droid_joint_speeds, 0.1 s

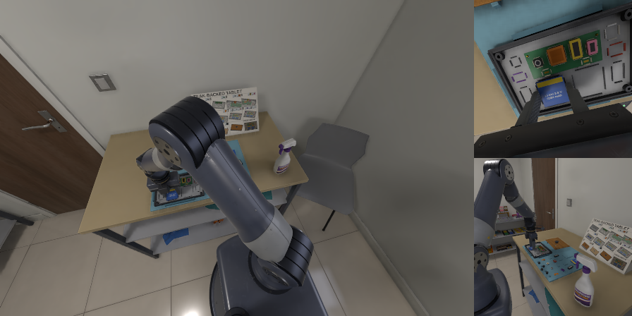R joints -43 45 85 0 50 43, 409 328 27, 0 1 -100, 0 -100 -1, 47. Torso joints 429. Base. Camera 15 136 675, 61 -16 -77, -25 -97 0

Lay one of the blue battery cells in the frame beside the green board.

[0.00, 0.00, -0.01, 0.00, 0.01, 0.00, 0.49, 0.000, 0.000, 0.000, 0.00]
